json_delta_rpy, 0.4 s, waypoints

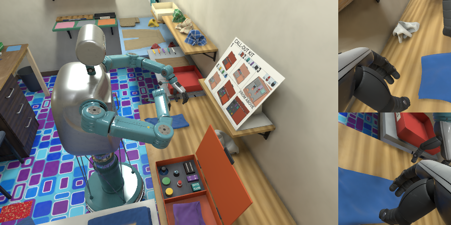R 433 26 119, -4 -11 -99, 57 81 -11, 39, tips 15 20 124, 21 74 125, 4 74 125. L 566 137 107, 3 -14 -99, -69 71 -12, 39, tips 15 -20 124, 21 -74 125, 4 -74 125. Base. Camera 234 -949 1012, 17 73 -66, 97 -23 0

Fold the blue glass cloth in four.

{"right": {"position": {"x": 40.7, "y": -35.0, "z": 8.1}, "rotation": {"roll": 5.3, "pitch": -2.3, "yaw": -14.6}, "thumb": {"thumb_x": -0.1, "thumb_y": 0.2, "thumb_z": 0.0}, "index": {"index_x": 0.0, "index_y": -1.0, "index_z": 0.0}, "middle": {"middle_x": -0.2, "middle_y": 0.1, "middle_z": -0.2}}, "left": {"position": {"x": 0.8, "y": 7.7, "z": 7.6}, "rotation": {"roll": 6.7, "pitch": 1.6, "yaw": 9.7}, "thumb": {"thumb_x": 0.1, "thumb_y": 0.1, "thumb_z": 0.0}, "index": {"index_x": 0.0, "index_y": 0.2, "index_z": 1.0}, "middle": {"middle_x": 0.0, "middle_y": -0.1, "middle_z": 0.0}}, "base": {"forward": 0.0, "left": -0.1, "turn_left": 0.0}}
